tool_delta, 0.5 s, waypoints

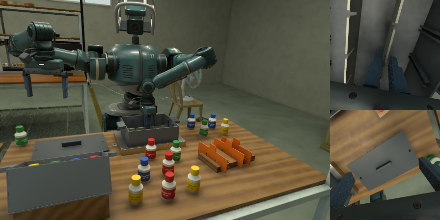R -407 218 758, -1 100 0, -100 -1 -9, 110. L -65 431 1000, 0 100 0, -37 0 93, 13. Base. Camera 492, 2 32 95, 100 -6 0

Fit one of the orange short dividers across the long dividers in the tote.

R500500500 L482473420500500482503 B500500500
